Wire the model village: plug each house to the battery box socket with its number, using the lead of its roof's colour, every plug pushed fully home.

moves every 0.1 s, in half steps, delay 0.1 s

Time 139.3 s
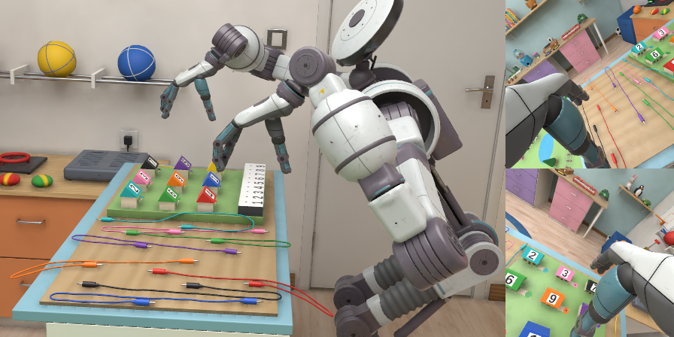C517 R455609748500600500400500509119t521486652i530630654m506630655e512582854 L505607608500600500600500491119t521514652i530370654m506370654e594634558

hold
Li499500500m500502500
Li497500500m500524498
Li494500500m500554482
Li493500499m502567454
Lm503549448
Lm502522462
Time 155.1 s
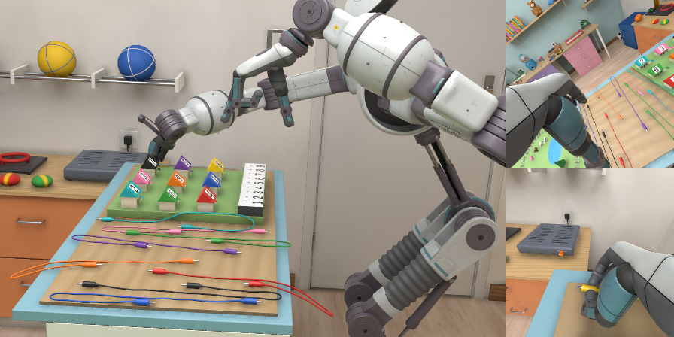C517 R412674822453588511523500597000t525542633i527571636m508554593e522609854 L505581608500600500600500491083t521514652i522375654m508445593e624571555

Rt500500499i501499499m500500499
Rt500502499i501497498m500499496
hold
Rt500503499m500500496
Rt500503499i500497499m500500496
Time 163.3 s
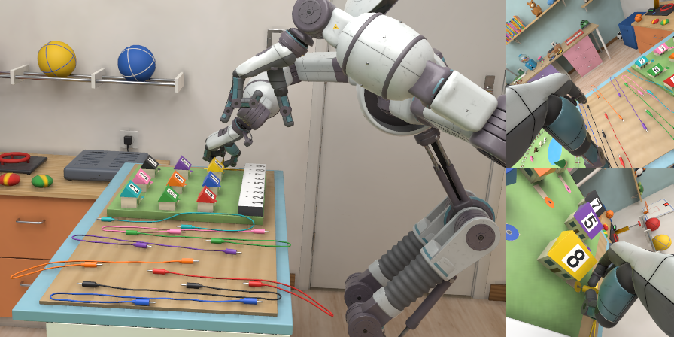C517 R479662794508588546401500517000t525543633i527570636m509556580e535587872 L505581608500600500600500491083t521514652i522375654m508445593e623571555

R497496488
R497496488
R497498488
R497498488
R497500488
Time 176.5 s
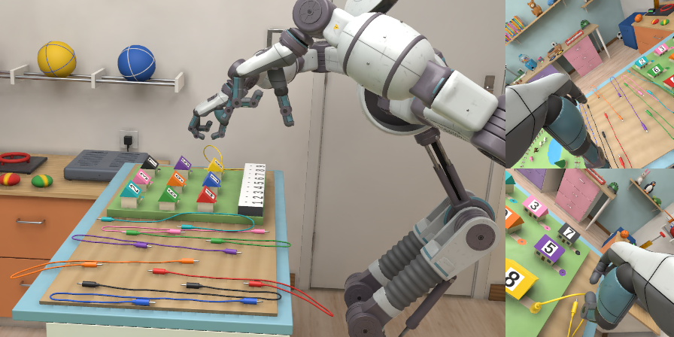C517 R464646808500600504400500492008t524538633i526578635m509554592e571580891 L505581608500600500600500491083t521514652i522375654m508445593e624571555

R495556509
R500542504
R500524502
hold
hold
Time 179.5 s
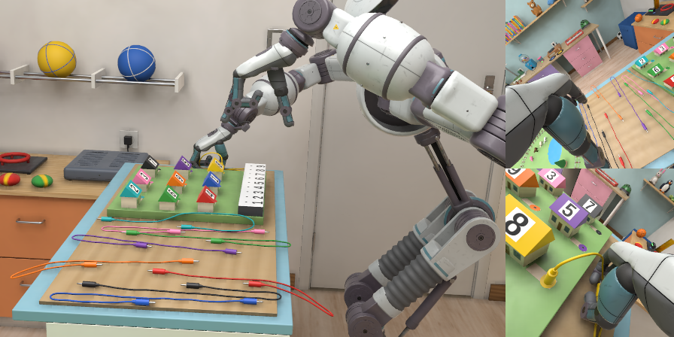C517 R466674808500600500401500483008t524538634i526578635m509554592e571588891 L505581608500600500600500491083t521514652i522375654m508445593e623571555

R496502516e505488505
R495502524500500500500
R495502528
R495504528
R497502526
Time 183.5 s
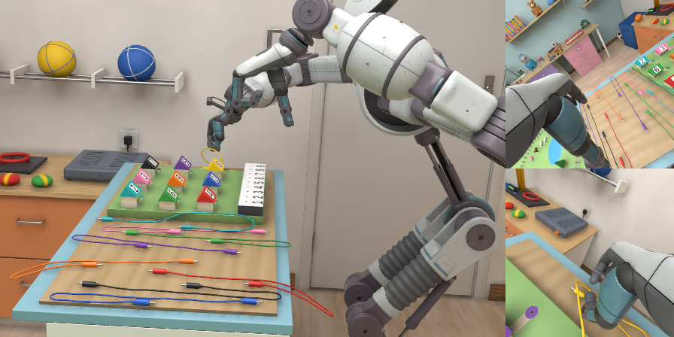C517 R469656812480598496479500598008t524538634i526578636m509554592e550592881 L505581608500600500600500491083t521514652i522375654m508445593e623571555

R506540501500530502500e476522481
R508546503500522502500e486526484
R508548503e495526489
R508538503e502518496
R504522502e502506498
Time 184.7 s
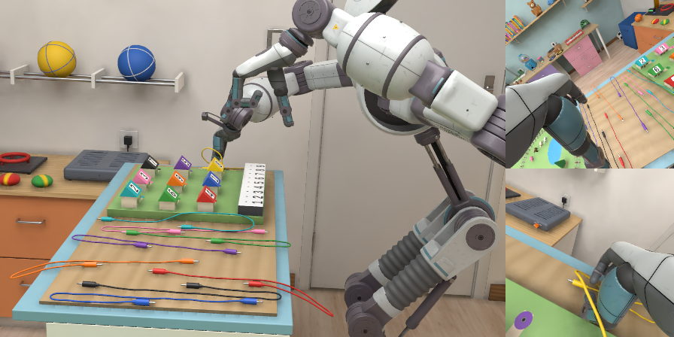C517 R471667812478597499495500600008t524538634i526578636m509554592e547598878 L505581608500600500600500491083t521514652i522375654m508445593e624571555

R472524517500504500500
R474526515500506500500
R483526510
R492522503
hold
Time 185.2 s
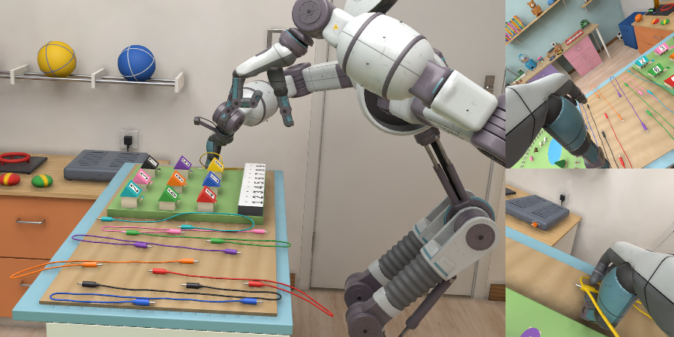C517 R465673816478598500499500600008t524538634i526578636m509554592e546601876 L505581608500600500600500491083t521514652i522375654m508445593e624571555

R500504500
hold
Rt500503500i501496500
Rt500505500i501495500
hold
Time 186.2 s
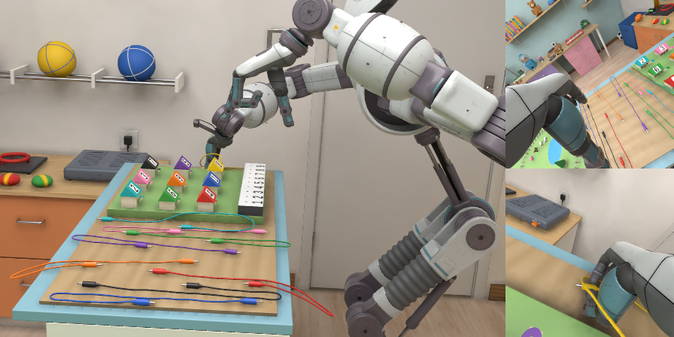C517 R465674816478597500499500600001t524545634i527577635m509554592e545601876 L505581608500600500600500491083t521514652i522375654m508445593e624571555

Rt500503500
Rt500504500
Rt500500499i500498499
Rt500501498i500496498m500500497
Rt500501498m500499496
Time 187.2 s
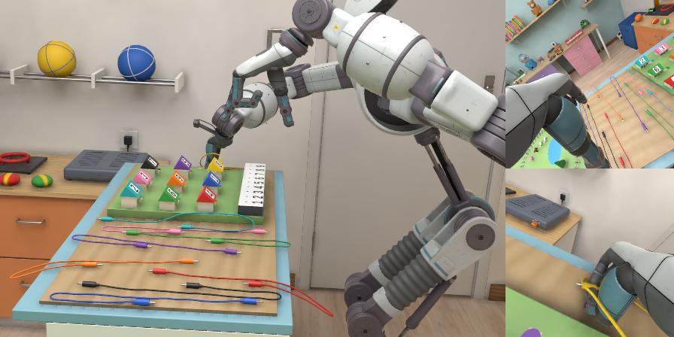C517 R465674816478597500499500600000t524547632i527575634m509554586e546601876 L505581608500600500600500491083t521514652i522375654m508445593e624571555

R500494500t501505498i501494498
R500486500t501506497i501493498m500500497
R500476500m500501497e498484504
R500468500
R500452500500500498500t501507497m500501498
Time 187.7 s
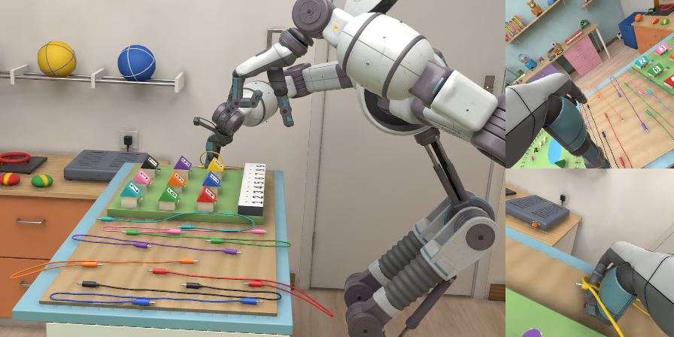C517 R465671816478597500499500600000t525547633i527574635m509555581e545598877 L505581608500600500600500491083t521514652i522375654m508445593e623571555

R500436500501498494500m500501498
R498416500502494484500e490462503
R500408500501488474500e482450498
R503412494501486470500e474438495
R509426489501486470500e471420493
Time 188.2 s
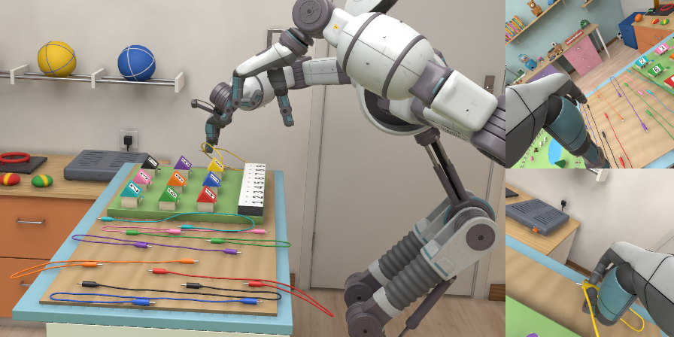C517 R466652816490599500493500600000t525547633i527574635m509556578e543588877 L505581608500600500600500491083t521514652i522375654m508445593e623571555

R518438482503486470500e465402486
R531446473506484468500e464394480
R545460463506484464500e461398473
R553476456506484462500e456406463
R556488454508484463500e453418456
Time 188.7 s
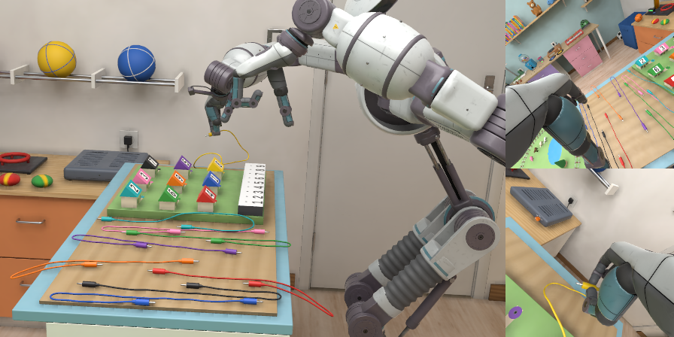C517 R474639809516599504480500598000t525547633i527574635m509556578e534564872 L505581608500600500600500491083t521514652i522375654m508445593e623571555

R556492452508482463500e454426448
R562502451510484463500e448436442
R564500449510484463500e446438431
R567500445512484463500e442444425
R574502438512482465500e440436410
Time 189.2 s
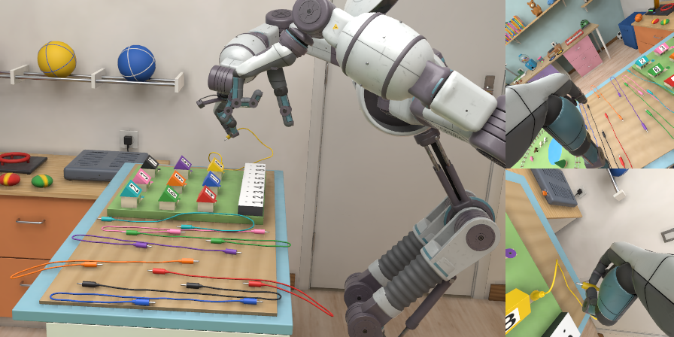C517 R491638798544588517466500594000t525547633i527574635m509556578e521548857 L505581608500600500600500491083t521514652i522375654m508445593e623571555

R576508436512484469500e440424394
R571524442509490479500e446434393
R558540452506496487500e454462410
R538554470e464500443
R520556486
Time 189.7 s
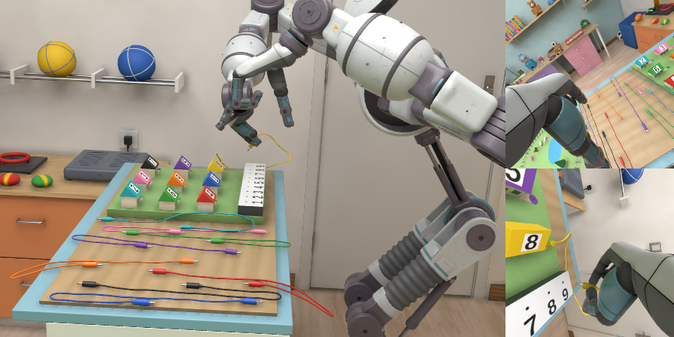C517 R508642785558576529456499590000t525547633i527574635m509556578e508536834 L505581608500600500600500491083t521514652i522375654m508445593e623571555

R506550497
R502536498
hold
R500504498
hold
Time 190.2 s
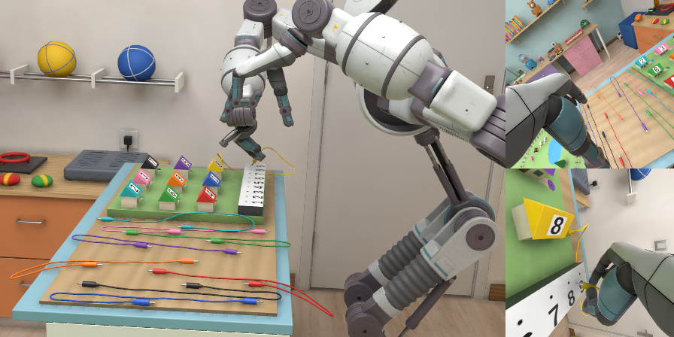C517 R510652783558576528457500590000t525547633i527574635m509556578e506541833 L505581608500600500600500491083t521514652i522375654m508445593e623571555

hold
R495506493
R490510485
R491512487
R498512496
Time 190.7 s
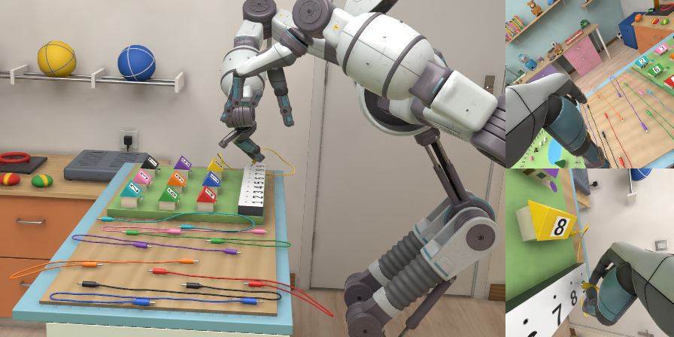C517 R509653782558576528457500590000t525547633i527574635m509556578e504542831 L505581608500600500600500491083t521514652i522375654m508445593e623571555

R504510504
R503508506
R500506504
R498506498
R496504496
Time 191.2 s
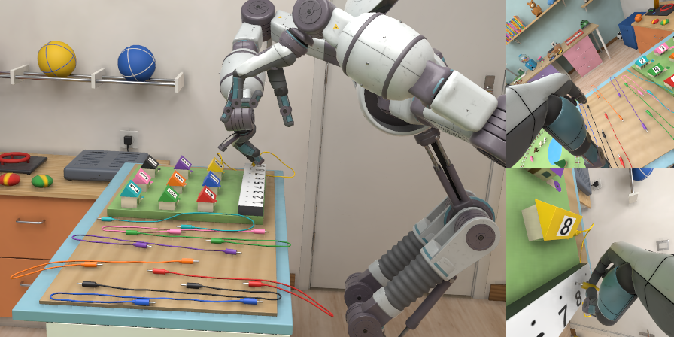C517 R509655782558576528457500590000t524547633i527574635m509556578e504544831 L505581608500600500600500491083t521514652i522375654m508445593e623571555

R496502496
R494500497
R495498495
R493496493
R491496491
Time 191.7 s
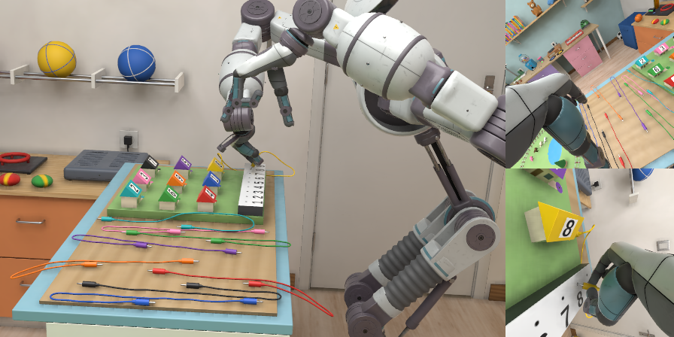C517 R508655781558576528457500590000t524547633i527574635m509556578e504544830 L505581608500600500600500491083t521514652i522375654m508445593e623571555

R489496491
R489498493
R489498493
R489498493
R489500491
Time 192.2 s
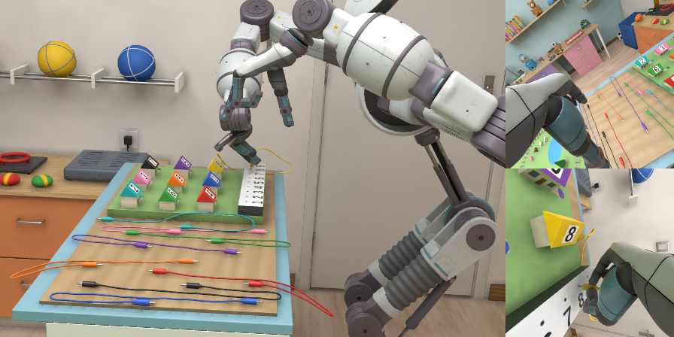C517 R506654779558576528457500590000t524547633i527574635m509556578e503544828 L505581608500600500600500491083t521514652i522375654m508445593e623571555

R489500491
hold
hold
hold
Rt501508496i501492496m500500501
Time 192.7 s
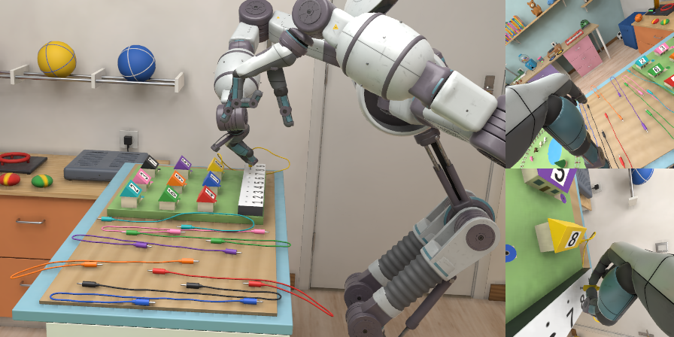C517 R504654778558576528457500590000t524547633i527574635m509556578e502544827 L505581608500600500600500491083t521514652i522375654m508445593e623571555

R500502500t502514492i503486492m500500502
R500504500t503520489i504481489m500500501
R500508498t503521488i504479488
R500510498t504522487i505478487m500500499
R500512498i505478486e495502489
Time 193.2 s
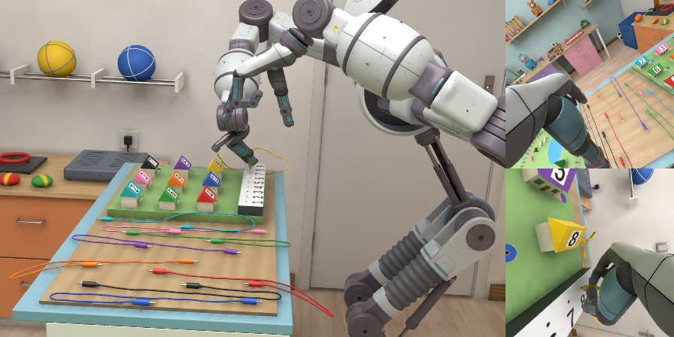C517 R504655778558576528457500590000t525548633i527575636m509556580e502545827 L505581608500600500600500491083t521514652i522375654m508445593e623571555

Rt503522486i504476485e497498492
hold
R500502500
R500498500
hold
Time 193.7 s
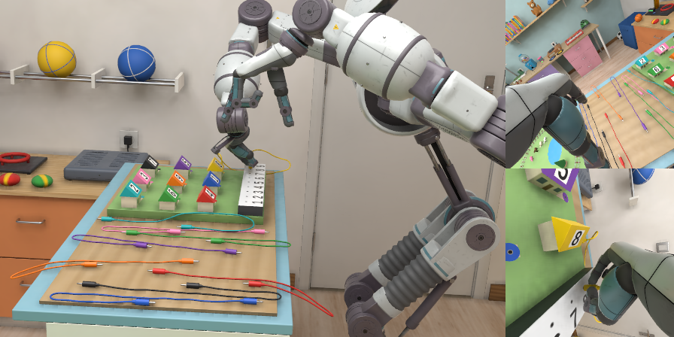C517 R504656778558576528457500590000t524549633i528575637m509556579e502544826 L505581608500600500600500491083t521514652i522375654m508445593e623571555

hold
hold
hold
Rt503520488i503478486
Rt502509495i501489495
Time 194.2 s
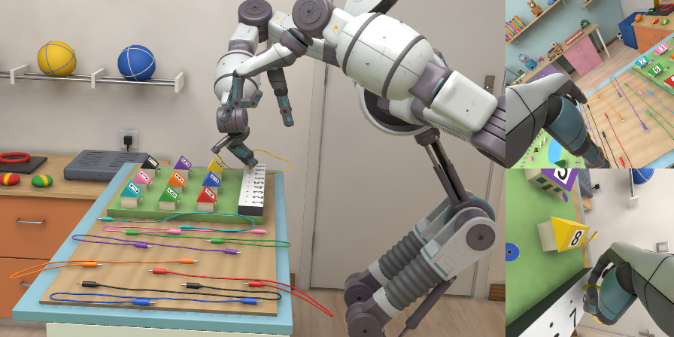C517 R504655778558576528457500590000t524549633i528575637m509556579e502544826 L505581608500600500600500491083t521514652i522375654m508445593e623571555

Rt500499500i499500500
Ri500501500
Rt500499500i500501500
Rt500498500i500501500
Rt500497500i500502500
R500500500t500496500i500504500
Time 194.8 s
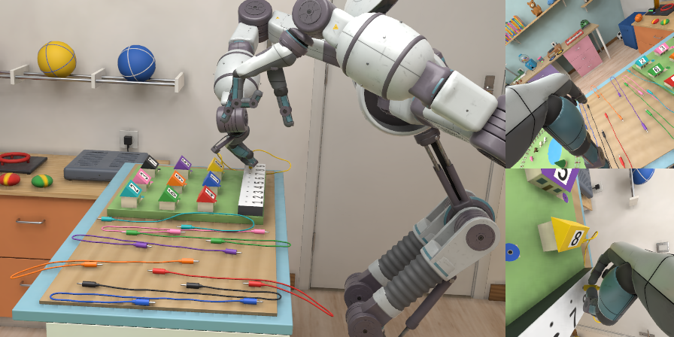C517 R504655778558576528457500590000t524547633i527577637m509556579e502544826 L505581608500600500600500491083t521514652i522375654m508445593e623571555

hold
Rt500496500i499501499m500499506
Rt500496500i499498499m500498509
Ri499497499m500498509
R500498500i500497499m500500507
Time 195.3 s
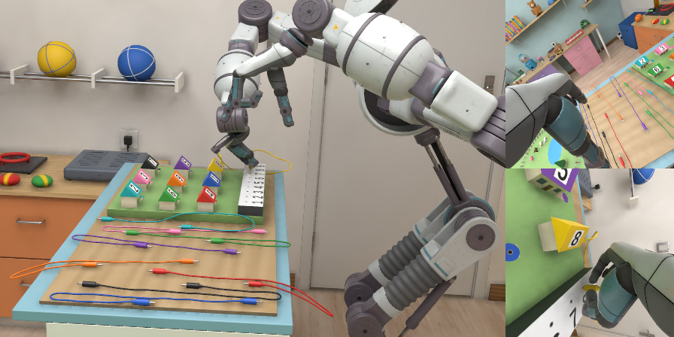C517 R504655778558576528457500590004t524542633i527579636m509554586e502544826 L505581608500600500600500491083t521514652i522375654m508445593e623571555

R500492500m500501506
R502482502m499501505
R502474504
R502472504
R502480502m500500499
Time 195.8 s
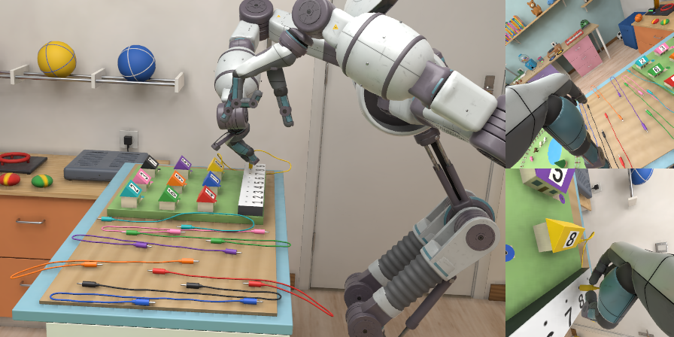C517 R504651778558577528457500590005t524541633i527577635m508554593e503541828 L505581608500600500600500491083t521514652i522375654m508445593e623571555

hold
hold
hold
R504500504t501502500i500498500
R507498509t500504500i500495500m500500501
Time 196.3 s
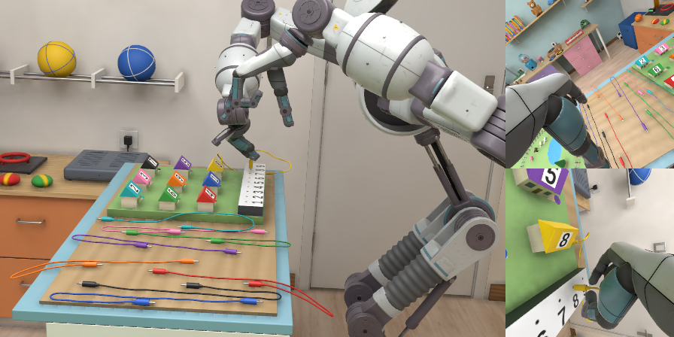C517 R504650778558576528457500590004t524540633i527576635m508554592e504540828 L505581608500600500600500491083t521514652i522375654m508445593e623571555

R505498509t500504500
R502500504t500504500i500495500
Rt500503500i500495500
R500502500t500503500i500495500
R500502500t500503500i501495500
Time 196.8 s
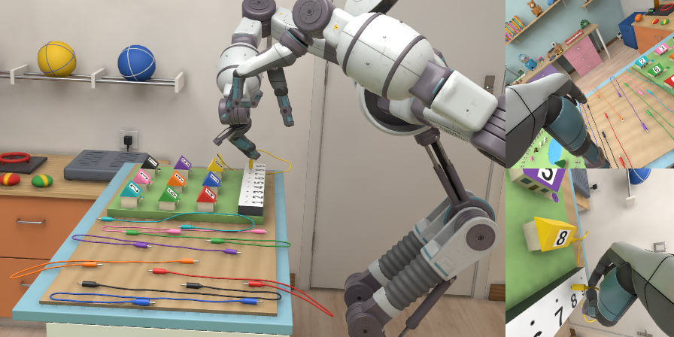C517 R505650780558576528457500590000t524546633i527569636m508554593e504540829 L505581608500600500600500491083t521514652i522375654m508445593e623571555

R500504500t500504500i501495499
R500508498i500499499
R498514496t500504500
R498516496t501502499i501496498m500500499
R500518498t502507496i502490495m500500496
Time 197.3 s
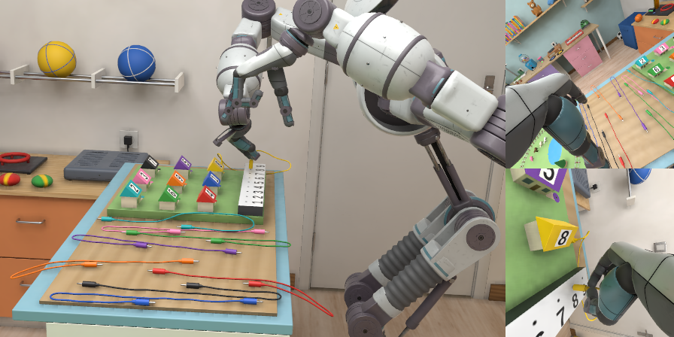C517 R505651779558577528457500590000t523549633i527569636m508554593e504541829 L505581608500600500600500491083t521514652i522375654m508445593e623571555

R502518498t503512493i503484492
R502522498t503514492i503484491m500500496
R502526496m500500496
R502530496m500500496
R502530496m500500496
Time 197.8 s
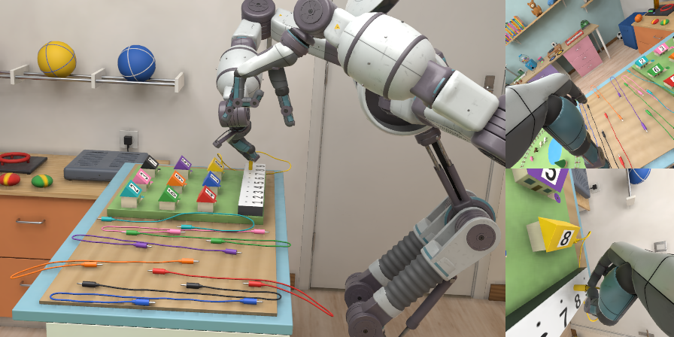C517 R505652779557577528457499590000t522549632i527569635m508555587e503542828 L506581608500600500600500491083t521514652i522375654m508445593e623571555

Rm500500496
hold
Rm500500496
hold
R502522496t504511494i503485493
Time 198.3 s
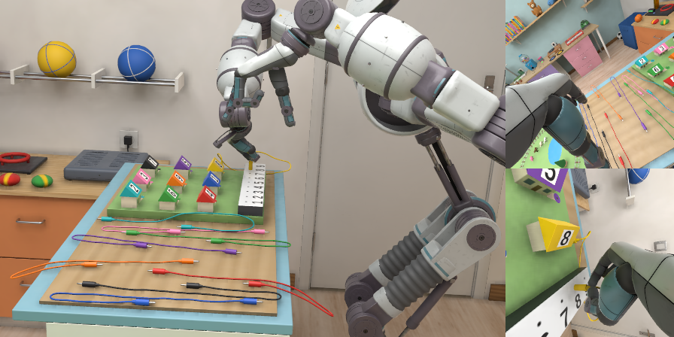C517 R505652779557577528457499590000t522549632i527569635m508555582e503542828 L506581608500600500600500491083t521514652i522375654m508445593e623571555

R502512496t503501498i501496497m500499504
R502506496t502490502i499507500m500498509
R502504496t502487503i499512501m500498510
R498498496t501486502i498513502m500500505
R496490498t500493500i499510502m500500503
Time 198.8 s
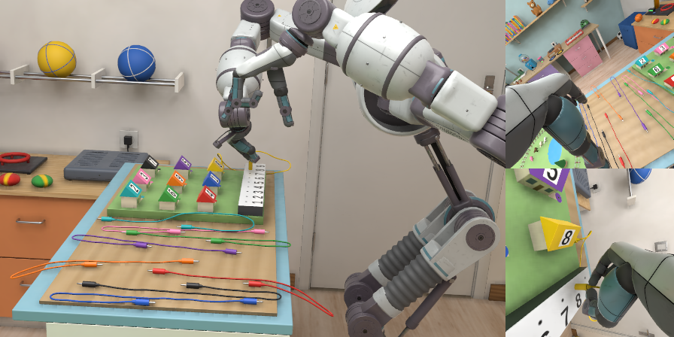C517 R505652778558577528457500590005t524539634i527577635m508552590e503542828 L505581608500600500600500491083t521514652i522375654m508445593e623571555

R492478497t500498499i500503500m500502503
R489468495i500499500
R489460495t500503500i500495500e508470497
R494458497t500503499i500497499m500500499e510468497
R500456498t500501500i500499500m500500501
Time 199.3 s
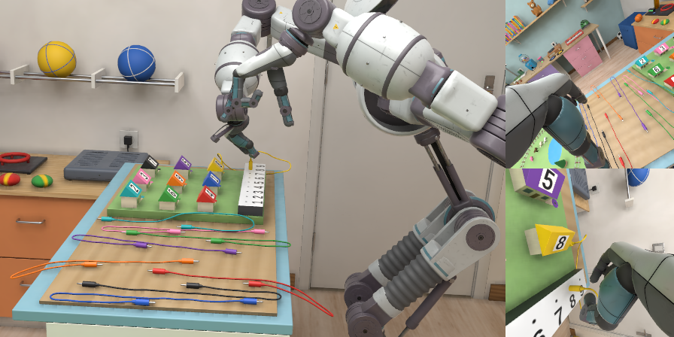C517 R503645778558577528457500590010t524536633i526580636m508554593e505536828 L505581608500600500600500491083t521514652i522375654m508445593e623571555

R500452500i500498500m500500501
R500452500t500504498i501493497m500500498
R500456500t500499500i500499500m500500499e516460500
R500468500t500501500i500499500e513458491
Ri500503502m500500501
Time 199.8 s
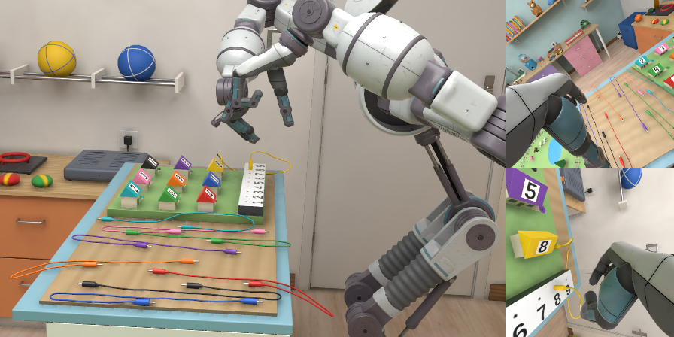C517 R503633778558577528457500590006t524538632i527576634m508554592e509527829 L505581608500600500600500491083t521514652i522375654m508445593e623571555

Rt500500501i500502501m500500501
hold
R498500502
hold
hold
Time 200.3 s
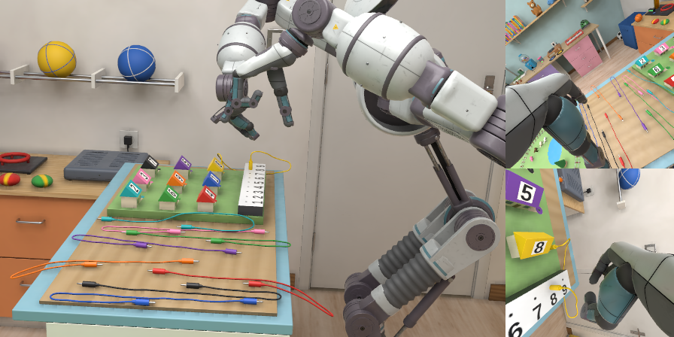C517 R503632778558576528457500590008t524538633i527578636m508554593e509527829 L505581608500600500600500491083t521514652i522375654m508445593e623571555

B499499500
B497495500
B493490500
B489484500
B486479500
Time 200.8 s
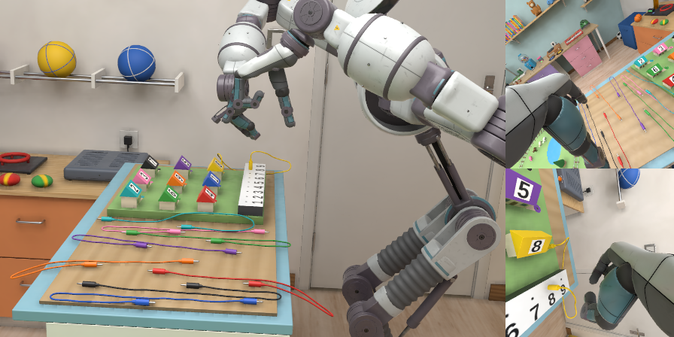C517 R505632780558576528457500590008t524538633i527578636m508554593e512527832 L507581611500600500600500491083t521514652i522375654m508445593e626571558

B483475500
B480471500
B477467500
B476464500
B474462500
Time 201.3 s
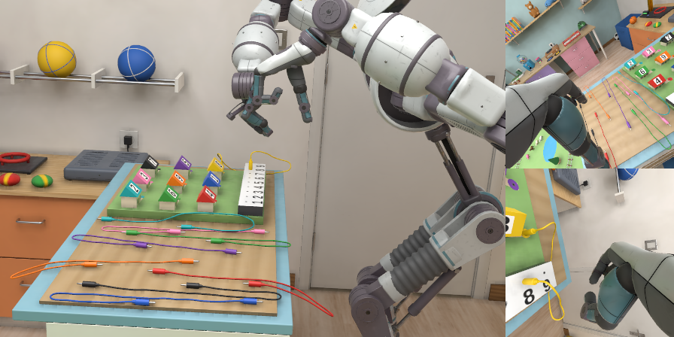C517 R517632795558576528457500590008t524538633i527578636m508554593e523527846 L519581625500600500600500491083t521514652i522375654m508445593e638571572

B473461499
B473460499
B474461500
B474462500
B475464500
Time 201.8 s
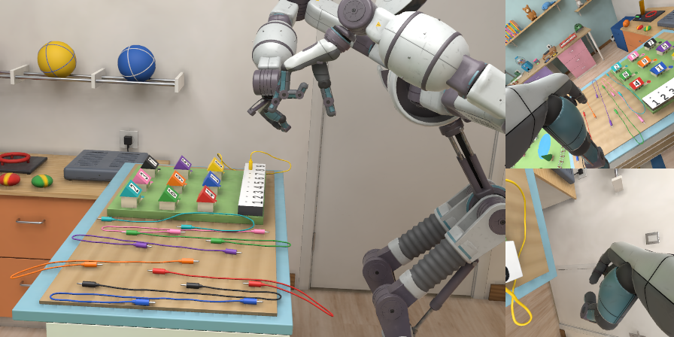C517 R532632814558576528457500590008t524538633i527578636m508554593e539527864 L534581644500600500600500491083t521514652i522375654m508445593e653571591

B477466500
B480470500
B482474500
B485478500
B489483500
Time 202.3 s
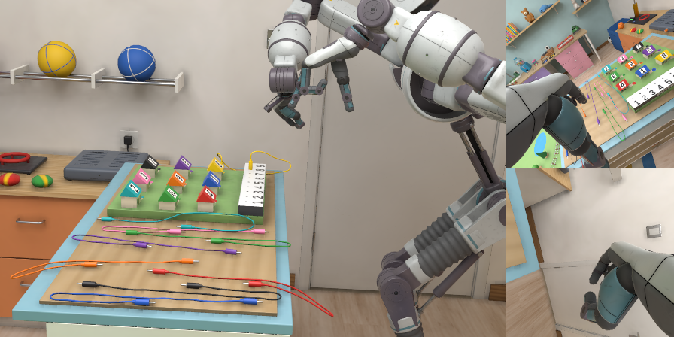C517 R544632828558577528457500590008t524538633i527578636m508554593e550527878 L546581658500600500600500491083t521514652i522375654m508445593e664571604

B492488500
hold
hold
hold
hold
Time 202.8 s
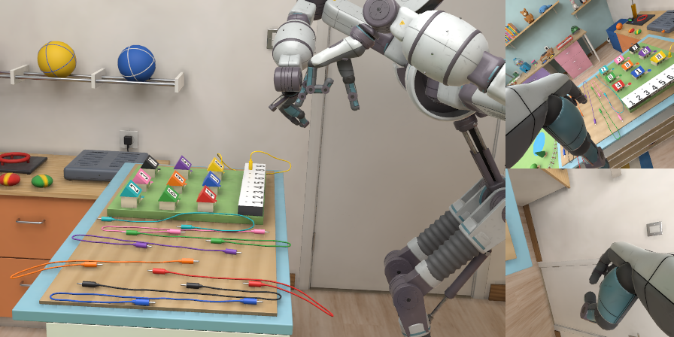C517 R546632830558576528457500590008t524538633i527578636m508554593e552527881 L548581661500600500600500491083t521514652i522375654m508445593e666571607

hold
hold
R491478509 L486518500502494500500t500498501i499502501e488516497
R476458519 L468540496504486500500t500495501i499506500e474528495
R454450535498492504500 L452558494506478501500t500492501i500509500e467534492
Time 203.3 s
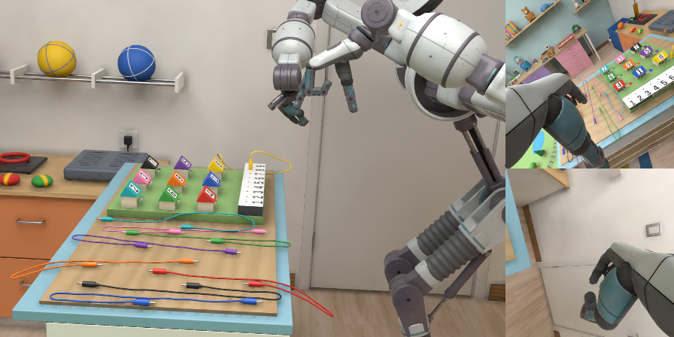C517 R544628832558577528457500590008t524538633i527578636m508554593e554524883 L545584661500600501600500495080t522512652i521377655m508445593e664574607

R438460551495484509500 L448564496508470501500t500489501i500510500e464526494
R431470560492476515500 L448562498510464501500t500488501i500510500e470512495
R433482561490470517500 L454560499510462501500i500510500
R437486555488466519500 L458554497510462503500t500495499i500511497
R442488550486466518500e556494569 L460554495510462503500t500494499i501511491e474512497
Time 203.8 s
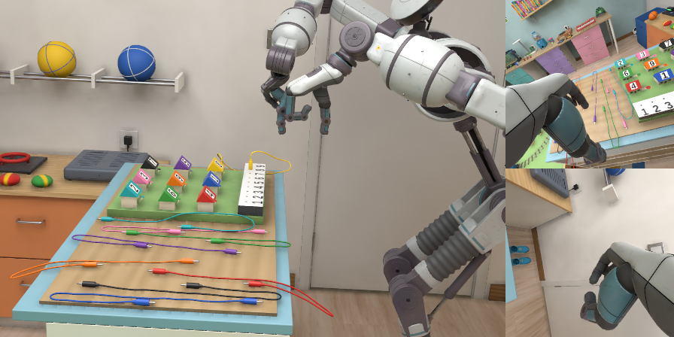C517 R527621846543584532439501580008t524538633i527578636m508554593e566521897 L533600660498599510597499525057t522498654i522394654m508445593e656576606

R448488548484466518500e561510578 L460552495509462505500t500492500i502510486
R450488547484466518500e567542598 L460548495507462505500t500491498i503509484
R458486549482464518500e576574612 L464548498507462505500t500490492i502509489
R465482554482466516500e586574609 L464544500507462507500t502489485i502509495
R475476558480466516500e600578606 L466544500507462507500t502489482i501510499
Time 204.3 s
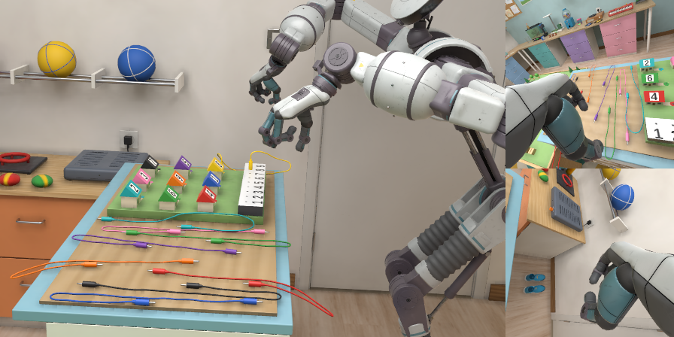C517 R514617858522593529419501558008t524538633i527578636m508554593e583531920 L523612659490598516584500555034t523482646i525411635m508445593e649577605

R485470557480466514500e611576600 L466546498507464507500t501491487i501510500e460504497
R495464558478466514500e622582593 L466544496507464509500t500491494i500505500
R505462557479466512500e627578581 L466544498507462509500t500491498i500504500
R515456560477466509500e637566570 L466544498505462509500t500493499i500502500
R525454559477466507500e638562558 L466546500505462509500t500494500
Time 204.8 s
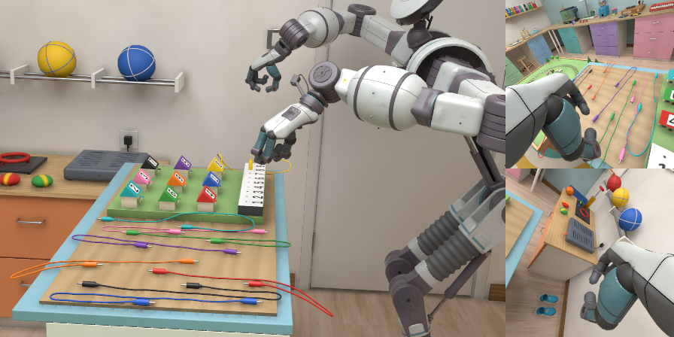C517 R513608872506599516405500532008t524538633i527578636m508554593e612549941 L514623659477596518562500578015t524468633i526421636m508445593e638576605

R535448559475466507500e639570548 L466548498505462509500t500498500
R547442562477468505500 L464546498505462509500t500497500
R559436565481476504500 L462546500505464509500t500497500
R567432562488486501500 L462550500503464508500t500500499i500502499
R574432559494494499500 L462552500503462510500t501496498i501506498m500500498
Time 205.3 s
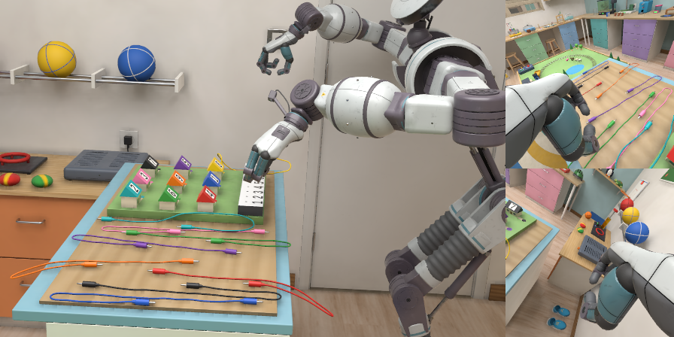C517 R525593887500600501400500510008t524538633i527578636m508554593e644564949 L504635658465593513534499594010t524464633i526421635m508445593e622573606

R574434555 L460556499501462510500t500498500i500501500m501500500
R573440549 L462562500501462510500t500497499i500502499m500500499e407484521
R567446544 L462566502501462510500t500500501i500497501m500500501e404484527
R558454537 L468572500499464510500m500500501e408488530
R547464530e532512498 L474580501499468508500e412502530
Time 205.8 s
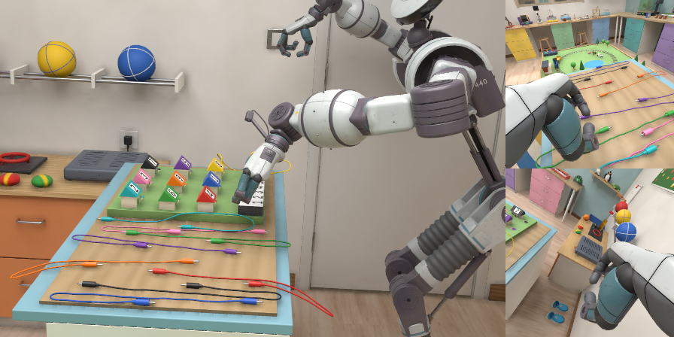C517 R542579899499600500400499509008t524538633i527578636m508554593e660572950 L494651658454589501502500600007t524461633i527423635m508446592e600571612

R528478515 L482576500499478506500
L490568501500486502500
L496554500e464494516
L498540502
L500520500
